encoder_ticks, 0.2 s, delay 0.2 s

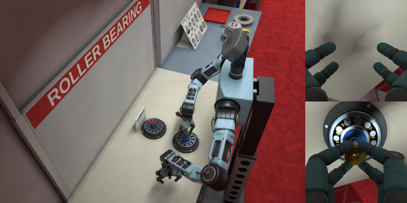R joints 39 12 -84 107 41 -98 -150, 274 38 109, 0 0 -100, -52 -85 0, 6, tips 20 -11 129, 19 11 130, -19 11 130, -19 -13 130. L joints -7 79 -30 117 60 -64 58, 318 367 83, 0 0 -100, -93 -37 0, 59, tips 19 38 120, 19 -38 120, -19 -38 120, -19 38 120. Torso joints 882. Base. Camera 146 1085 1499, 21 -66 -72, -97 -25 -5
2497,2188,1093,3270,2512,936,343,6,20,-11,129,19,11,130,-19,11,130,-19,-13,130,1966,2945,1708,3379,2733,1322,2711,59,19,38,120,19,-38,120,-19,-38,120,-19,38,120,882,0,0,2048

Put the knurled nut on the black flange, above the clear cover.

2502,2185,1086,3259,2515,943,321,0,19,-1,124,19,-7,120,-19,-8,121,-19,7,120,1966,2945,1708,3379,2733,1322,2711,60,19,38,120,19,-38,120,-19,-38,120,-19,38,120,882,0,0,2048
